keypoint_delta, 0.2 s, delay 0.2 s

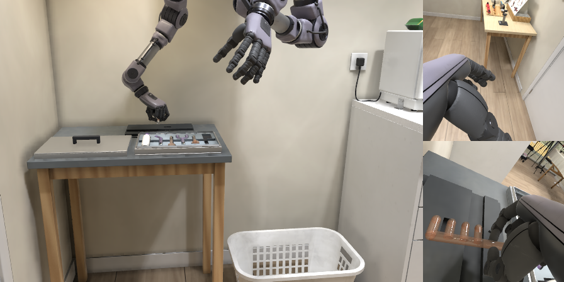R -228 387 1638, 3 100 6, 97 -2 -24, 1, tips 15 34 107, 22 56 109, 5 44 63, -12 42 56, -28 39 51. L 32 70 862, -65 75 -8, -29 -16 94, 96, tips 15 12 123, 26 -105 124, 5 -106 125, -16 -106 122, -40 -102 103. Base. Camera 439, 0 28 96, 100 -1 0

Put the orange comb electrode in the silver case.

R580495435504500498496500500t501505498i500495497m500500500r500500500l500499501 L500500500501500499501499499t500500500i500500500m500500500 B500500500
